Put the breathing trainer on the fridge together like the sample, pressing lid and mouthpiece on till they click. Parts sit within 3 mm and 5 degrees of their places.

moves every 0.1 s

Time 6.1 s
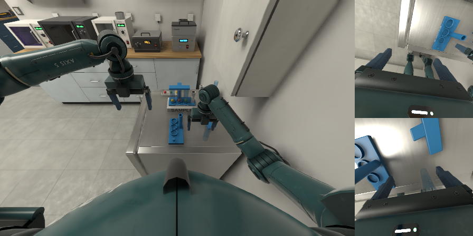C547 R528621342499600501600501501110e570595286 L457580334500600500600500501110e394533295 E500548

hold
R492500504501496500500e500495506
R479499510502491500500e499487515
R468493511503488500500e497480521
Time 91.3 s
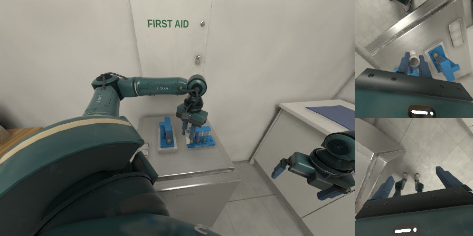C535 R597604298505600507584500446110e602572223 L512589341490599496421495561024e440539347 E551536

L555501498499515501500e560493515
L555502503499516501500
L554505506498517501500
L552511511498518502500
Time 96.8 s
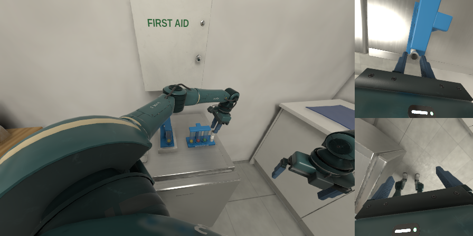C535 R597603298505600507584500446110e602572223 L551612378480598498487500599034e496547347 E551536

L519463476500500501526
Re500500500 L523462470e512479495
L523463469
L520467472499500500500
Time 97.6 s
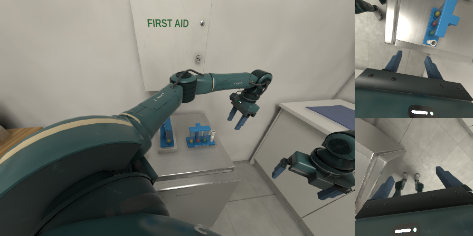C535 R597603298505600507584500446110e602572223 L565589361480598497487500599060e504536343 E551536

hold
hold
hold
hold
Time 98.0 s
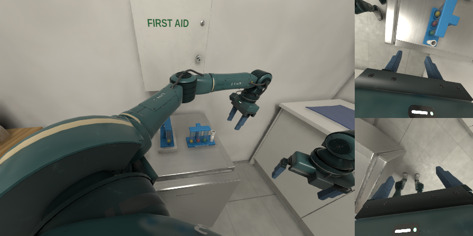C535 R597603298505600507584500446110e602572223 L565589361480598497487500599060e504536343 E551536

hold
hold
hold
hold
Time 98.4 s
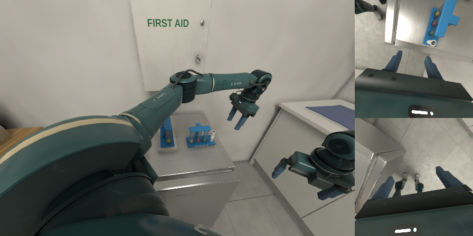C535 R597603298505600507584500446110e602572223 L565589361480598497487500599060e504536343 E551536

done
